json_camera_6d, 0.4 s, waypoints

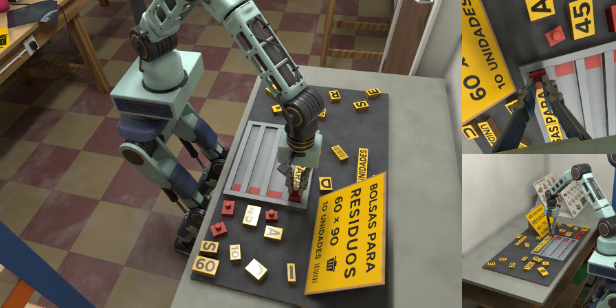R 174 87 957, 9 65 75, -96 -16 24, 14. Base. Camera 869, -8 -66 -75
{"arm": {"position": [0.174, 0.087, 0.957], "rotation": [-0.278, 0.741, -0.611, -0.957, -0.156, 0.245], "gripper": 0.014}, "base": [0.000, 0.000, 0.000]}

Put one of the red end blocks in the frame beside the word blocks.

{"arm": {"position": [0.175, 0.094, 0.965], "rotation": [-0.278, 0.742, -0.611, -0.957, -0.156, 0.245], "gripper": 0.008}, "base": [0.000, 0.000, 0.000]}
